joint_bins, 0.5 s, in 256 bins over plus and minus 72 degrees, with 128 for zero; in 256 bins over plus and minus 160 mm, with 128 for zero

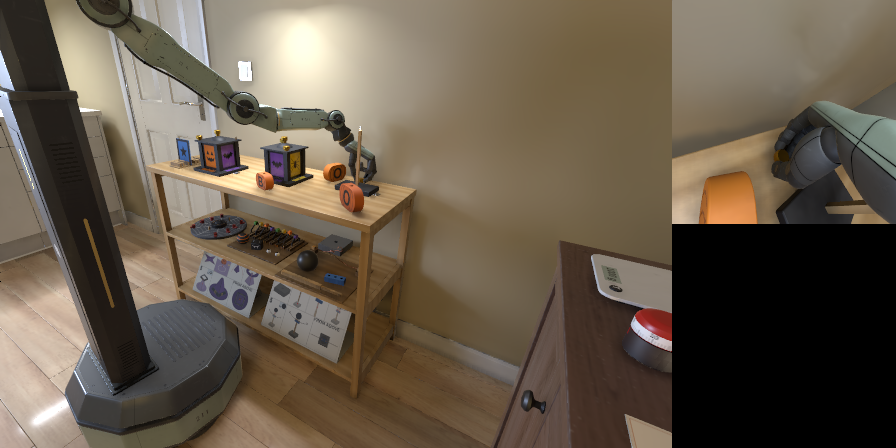R joints 22 46 42 -16 -54 27, 791 -320 800, 0 0 -100, 72 -69 0, 16, tips 20 38 148, 30 74 150, 7 73 150, -13 48 73. Torso joints 622. Base. Camera -275 -1096 1185, 69 59 -42, 66 -75 3

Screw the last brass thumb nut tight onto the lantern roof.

128 119 151 131 121 122 3 128 130 127 128 127 127 128 127 127 128 129 124 128 128 128 128
